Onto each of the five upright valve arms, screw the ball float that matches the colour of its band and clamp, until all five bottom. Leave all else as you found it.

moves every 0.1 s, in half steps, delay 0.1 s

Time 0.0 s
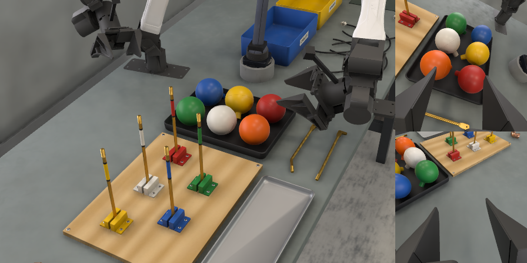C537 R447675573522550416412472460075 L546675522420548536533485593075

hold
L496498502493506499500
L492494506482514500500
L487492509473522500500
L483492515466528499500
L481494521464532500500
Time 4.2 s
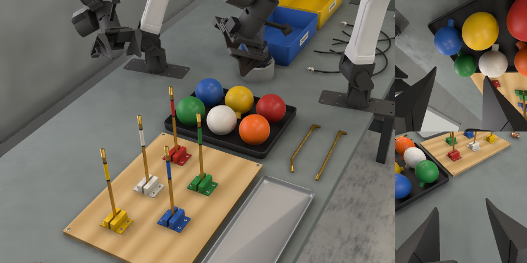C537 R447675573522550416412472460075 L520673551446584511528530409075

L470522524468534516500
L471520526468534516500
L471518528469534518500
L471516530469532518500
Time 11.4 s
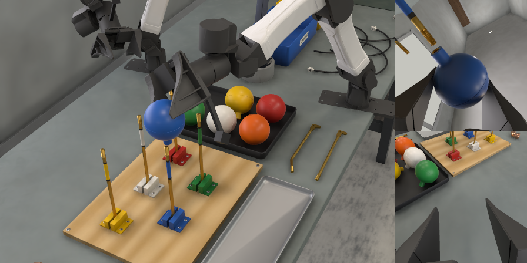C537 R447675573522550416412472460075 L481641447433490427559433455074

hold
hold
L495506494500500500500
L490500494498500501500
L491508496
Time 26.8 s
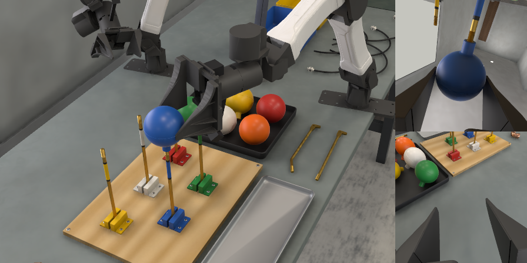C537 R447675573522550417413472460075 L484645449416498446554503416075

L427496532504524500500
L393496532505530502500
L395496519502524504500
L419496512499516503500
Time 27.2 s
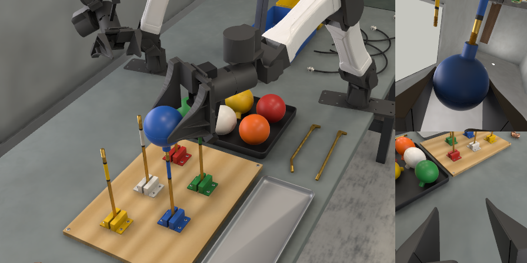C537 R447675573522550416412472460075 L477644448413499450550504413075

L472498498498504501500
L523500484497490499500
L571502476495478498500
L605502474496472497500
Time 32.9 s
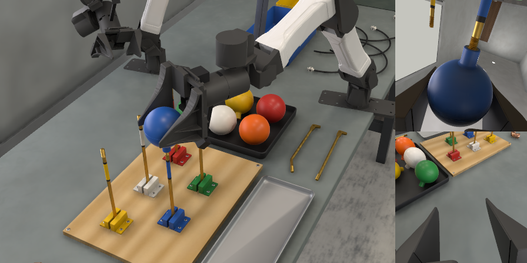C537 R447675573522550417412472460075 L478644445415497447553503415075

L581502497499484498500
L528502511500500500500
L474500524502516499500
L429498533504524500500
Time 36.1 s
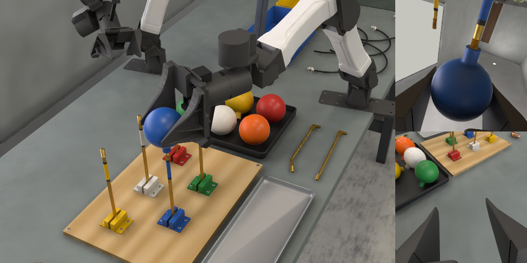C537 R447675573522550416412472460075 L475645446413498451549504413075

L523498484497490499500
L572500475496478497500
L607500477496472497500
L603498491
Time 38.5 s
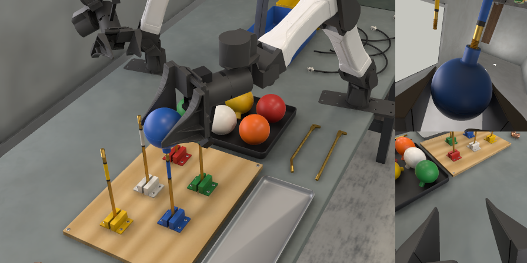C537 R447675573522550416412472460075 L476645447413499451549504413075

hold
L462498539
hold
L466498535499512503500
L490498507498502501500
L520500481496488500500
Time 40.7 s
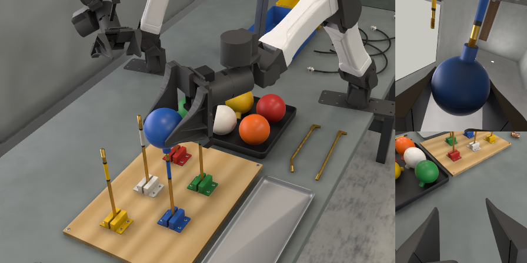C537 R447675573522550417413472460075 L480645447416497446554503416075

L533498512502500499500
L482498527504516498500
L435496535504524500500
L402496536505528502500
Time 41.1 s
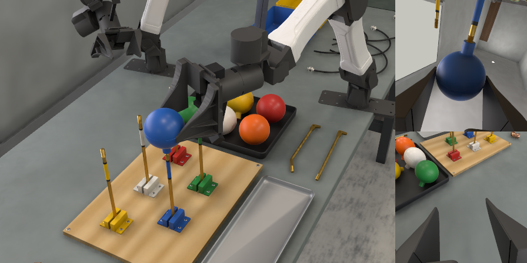C537 R447675573522550416412472460075 L483646450414498449551503414075

L407496524
L427500523501518502500
L445504532
hold
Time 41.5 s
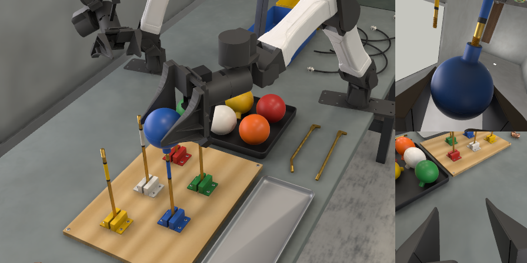C537 R447675573522550416412472460075 L476645447413498451549504413075

hold
hold
R506502495497494508500 L479504522500508500500
R513502491496486518500 L498502501500500500500
R520504486493480526500 L518500482498492501500
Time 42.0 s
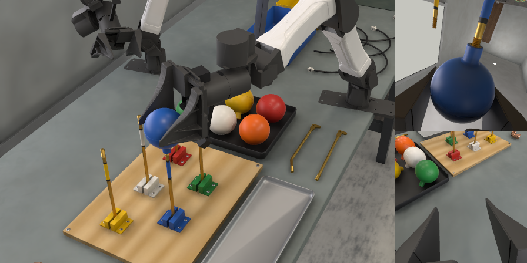C537 R447675573523550417414471459075 L476645446413498451549504413075

R522504482491478531500 L538498469498486501500
R524504481491476531500 L559500475497484499500
R524504481491476531500 L579500492499484498500
R521504480491476531500 L598498522499490498500
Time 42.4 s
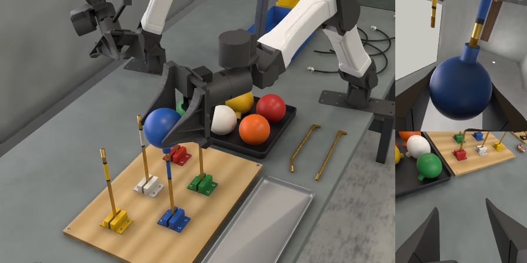C537 R451675570525551418427454449075 L479645446415497448552503415075

R521504480492476533500 L608496546499496498500
R522506482493476535500 L613496555504496496500
R523508484495476534500 L607496553509494491500
R524510486497476533500 L599494544512488489500
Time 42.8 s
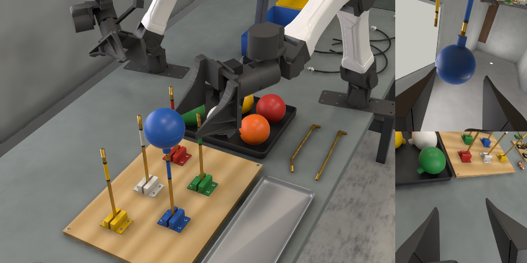C537 R455675566527551419446438443075 L495646453416499446554504416075

R525510483495476534500 L598504535517482485500
R525510483495476534500 L605512521521476480500
R523508484495476534500 L608512510523472479500
R523508484495476534500 L609498503520470481500
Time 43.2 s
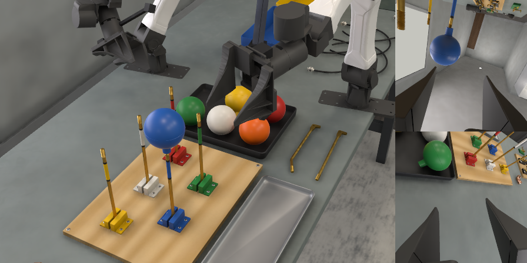C537 R459675563528553420467427440075 L511645458422511438562507422075

R523508484493476535500 L606484502516468483500
R523506484492476538500 L606484502516468483500
R522502482492476538500 L605486503518470482500
R521496478490476538500 L596484503516472483500
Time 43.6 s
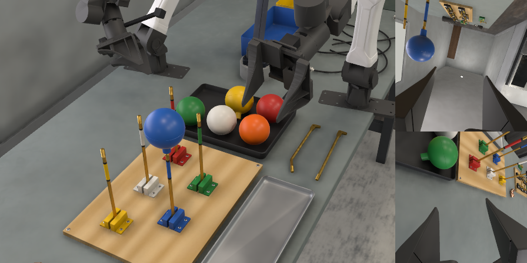C537 R463675560528555421492420441075 L528645457436527428576507436075

R518488478488476539500 L583482505512476485500
R517484476487476540500 L565482505508482489500
R518486478485474541500 L550484506505486493500
R521490478487474540500 L531486504
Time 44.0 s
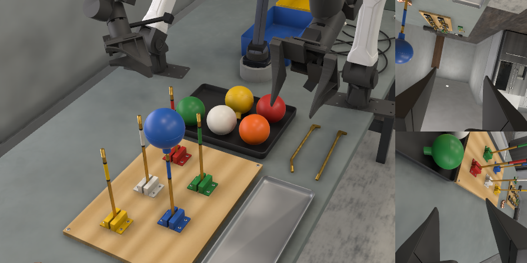C537 R466674556527557422517418446075 L541645458449539423584505446075

R523494479488474538500
R523494479488476538500
R523494479489476537500
R521496478489474537500
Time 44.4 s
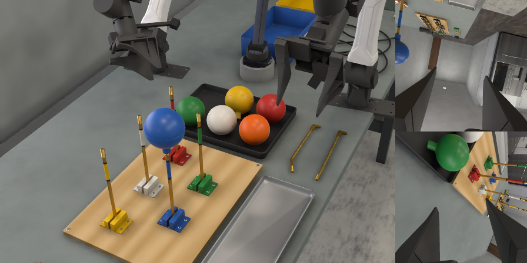C537 R471674553526558423540421454075 L543645458451540423585505448075

R522494478488474538500
R522494478488474538500
R525494478488474538500
R524494477487476536500
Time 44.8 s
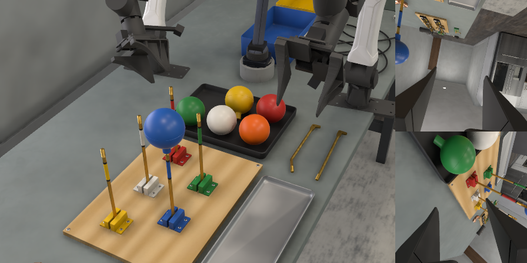C537 R475675549525560424561429465075 L543645458451540423585505448075

R524494477487476536500
R524492477488476535500
R524492477488476535500
R525492478488476535500
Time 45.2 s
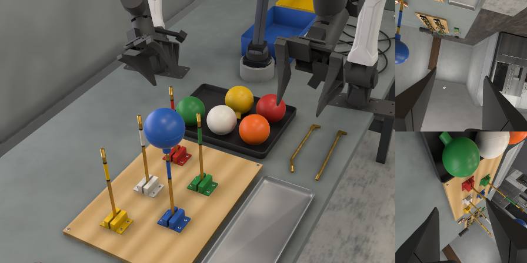C537 R479675546523561424578442478075 L543645458451540423585505448075

R525494478487476536500
R527496478488476535500
R526500476488476533500
R525520478491478531500
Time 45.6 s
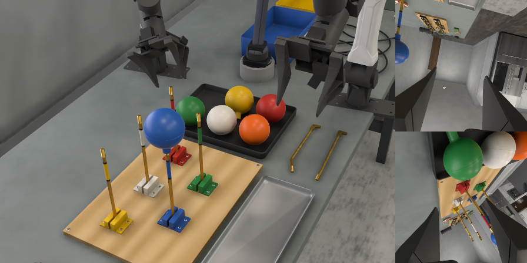C537 R483676543521562425591459492075 L543645458451540423585505448075

R524540481496482527500
R522546482496486520500
R515548486500492513500
R510536493
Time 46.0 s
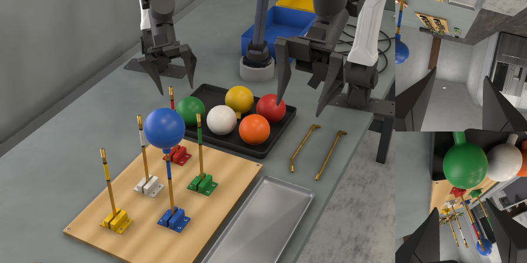C537 R487681540520563425596472502075 L543645458451540423585505448075

hold
hold
hold
R513514504
R527518509502500499500
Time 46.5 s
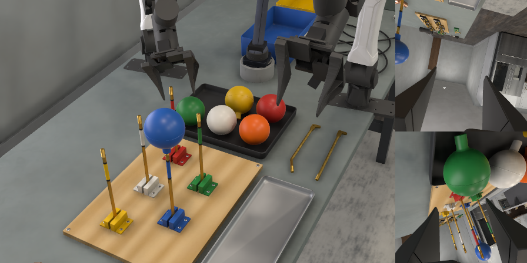C537 R488683539519563425596473502075 L543645458451540423585505448075

R531526509
R529530503
R521536498
R515540495
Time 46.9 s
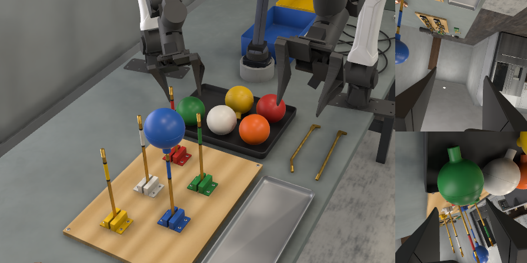C537 R492686540520564425596473502075 L543645458451540423585505448075

R511544495
R509544496
R508540498
R507536501
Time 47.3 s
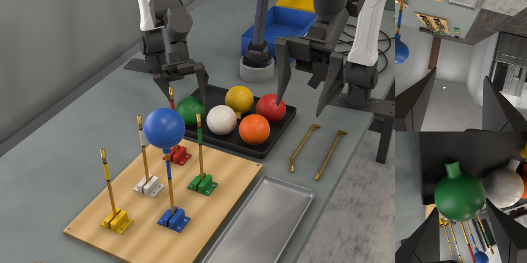C537 R494692539520563425596473502075 L543645458451540423585505448075

R505534502
R504530504
R502522504
hold
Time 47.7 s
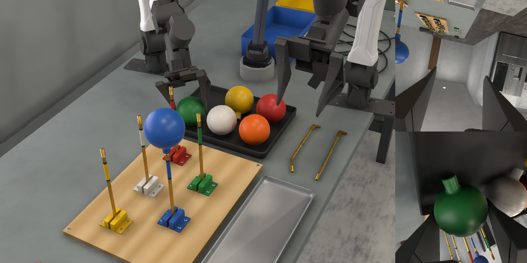C537 R496697539520563425596472502075 L543645458451540423585505448075

hold
R500510504503500501492
hold
R500510504503500501492
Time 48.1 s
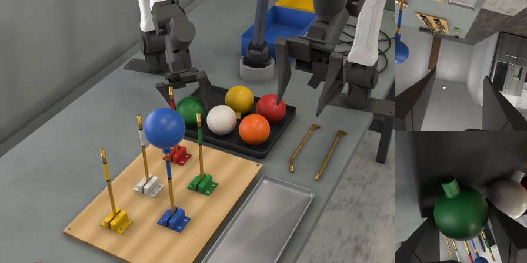C537 R496697538520563425596472503074 L543645458451540423585505448075

hold
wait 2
R501474497499500498500
R503438492496500497500
R506402486494498496500
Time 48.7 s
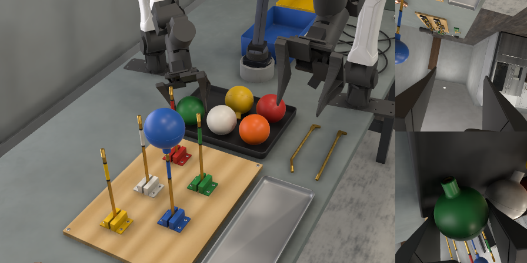C537 R495697539520564426596473502074 L543645458451540423585505448075

R511380472487496493500
R517376458479494488500
R520382445473492487500
R519388439469490487500
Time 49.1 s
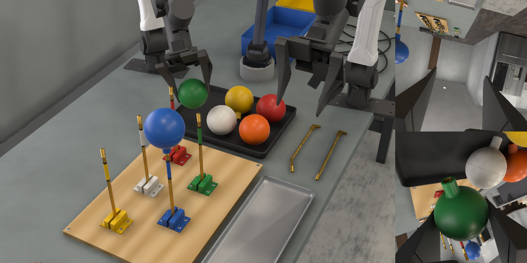C537 R497679534524557422595469507074 L543645458451540423585505448075

R518388433467488488500
R516388429464488487500
R513392428463488489500
R508394436462488490500
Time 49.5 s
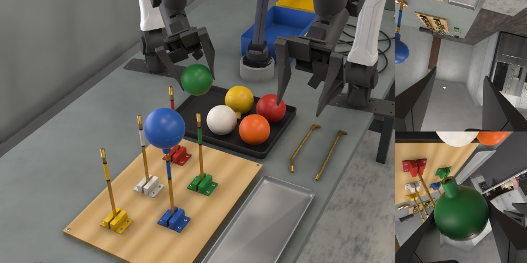C537 R500662523533541415592465519074 L543645458451540423585505448075

R505392439461488493500
R503390443459488494500
R503388443460488496500
R503390440461490497500
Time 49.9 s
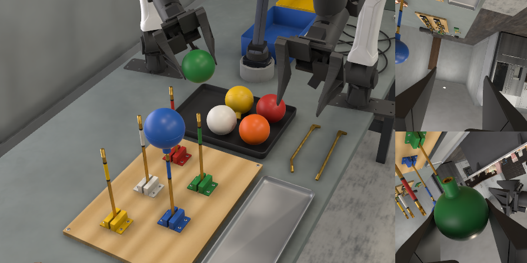C537 R500646514540521411589467532074 L543645458451540423585505448075

R504392437461490497500
R503398431462492499500
R502402425464492500500
R503408418465494502500
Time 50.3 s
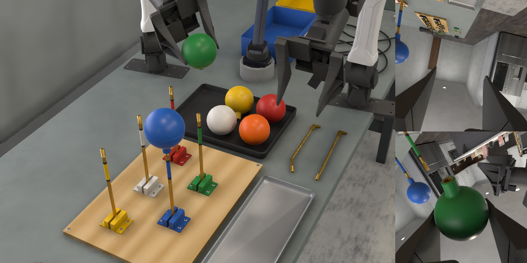C537 R501630503545502411587475543074 L543645458451540423585505448075

R502414414466494504500
R502422414464494505500
R499432413464494505500
R499462418464494505500
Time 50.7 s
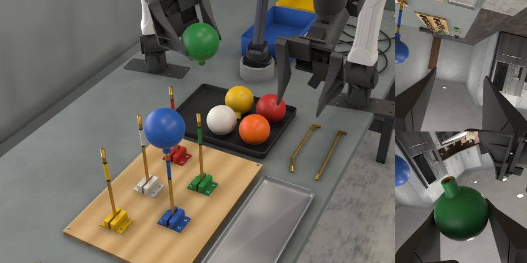C537 R501617489549487414585485550074 L543645458451540423585505448075

R496498426467494505500
R496552448
R495588469490498503500
R496596488496500502500
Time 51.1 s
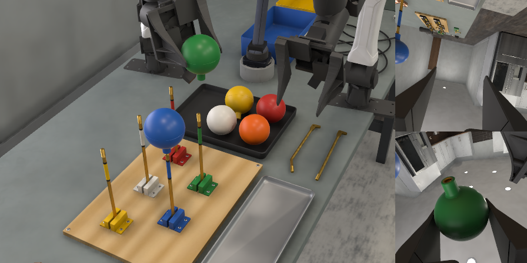C537 R501620478552475418584495554074 L543645458451540423585505448075

R497590495
R496572497
R496554500
R496536500
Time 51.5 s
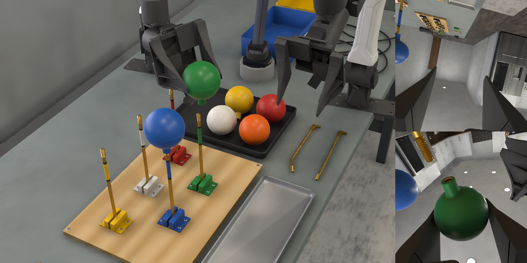C537 R501632478552475418584496554074 L543645458451540423585505448075

hold
hold
hold
R487508497502506499500
R481504498505512497500
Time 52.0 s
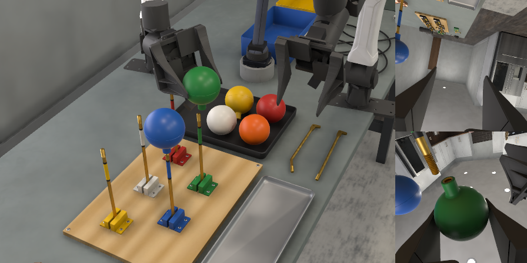C537 R501635478552475418584496554074 L543645458451540423585505448075

hold
R487498502
R491490504499504498500
hold
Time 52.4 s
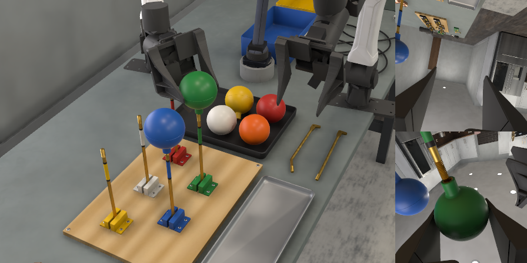C537 R500636477548477415586493550074 L543645458451540423585505448075

hold
R496502502
R497512499
R495514498
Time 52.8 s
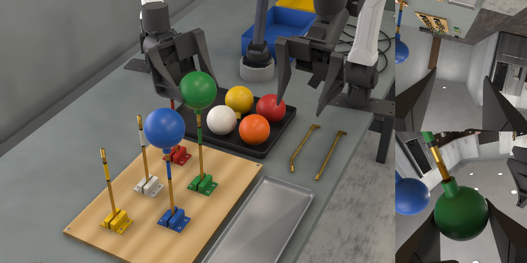C537 R500637477547477415586493550074 L543645458451540423585505448075

R496520497
R498532496504500500500
R497544495512502501500
R498538496
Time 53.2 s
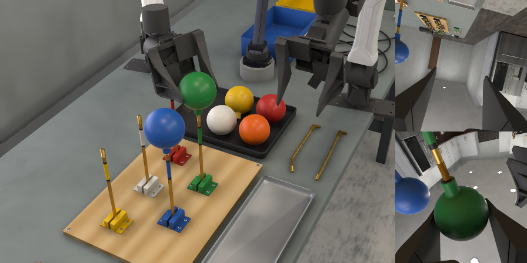C537 R499638477547476415586494550074 L543645458451540423585505448075

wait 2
R501534497512512501500
R504532500512524501500
R499524498509536500500
R497514499506540499500
